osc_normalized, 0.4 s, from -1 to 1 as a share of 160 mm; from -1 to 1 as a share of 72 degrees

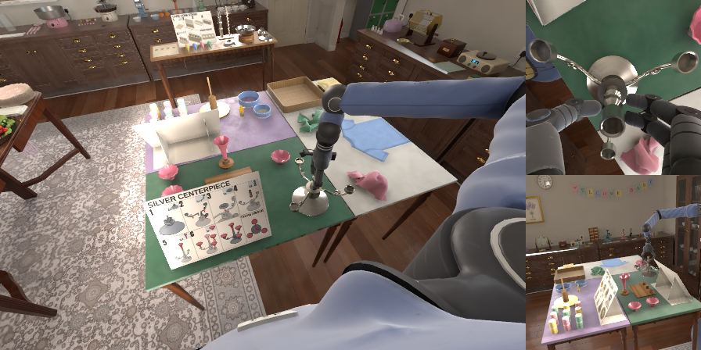R 571 -498 169, 1 -1 -100, 83 -56 1, 35, tips 0 -30 159, 15 27 160, -15 28 160. Base. Head -24 49. Camera 124 -66 879, 60 -25 -76, -41 -91 -2

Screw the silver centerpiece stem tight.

[0.003, 0.004, 0.000, 0.001, -0.001, 0.158, 0.55, 0.000, 0.000, 0.000, 0.000, 0.000, 0.000, 0.000, 0.000, 0.000, 0.000, 0.000, 0.000, 0.000, 0.000]
